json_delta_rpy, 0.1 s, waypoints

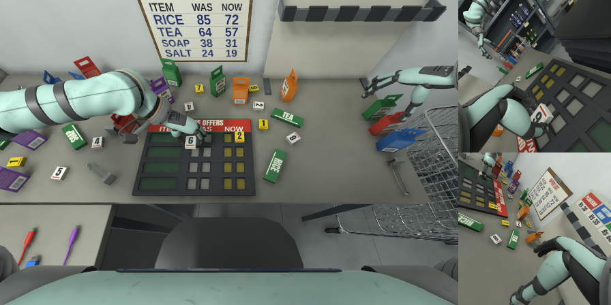R 424 -366 189, 0 0 -100, 80 60 0, 79, tips 13 -7 104, 18 85 105, 3 85 105. L 390 105 78, 3 0 -100, 0 100 0, 24, tips 13 -18 104, 17 -55 105, 3 -55 105. Base. Head 0 54. Camera 141 -1 503, 45 0 -89, 0 -100 0

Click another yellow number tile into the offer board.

{"right": {"position": {"x": 22.9, "y": 74.0, "z": -16.0}, "rotation": {"roll": 0.0, "pitch": -0.1, "yaw": 14.5}, "grip": 0.64, "thumb": {"thumb_x": 0.0, "thumb_y": 14.2, "thumb_z": 0.5}, "index": {"index_x": 0.0, "index_y": -12.1, "index_z": 0.4}, "middle": {"middle_x": 0.0, "middle_y": -12.1, "middle_z": 0.0}}, "left": {"position": {"x": -0.7, "y": 1.5, "z": -34.7}, "rotation": {"roll": 0.1, "pitch": -5.1, "yaw": -0.1}, "grip": 0.12, "thumb": {"thumb_x": 1.8, "thumb_y": -21.9, "thumb_z": -6.8}, "index": {"index_x": -0.4, "index_y": 13.7, "index_z": -4.7}, "middle": {"middle_x": 0.8, "middle_y": 7.7, "middle_z": -2.8}}, "base": {"forward": 0.1, "left": 0.1, "turn_left": 0.0}, "head": {"pan": 0.2, "tilt": -0.1}}
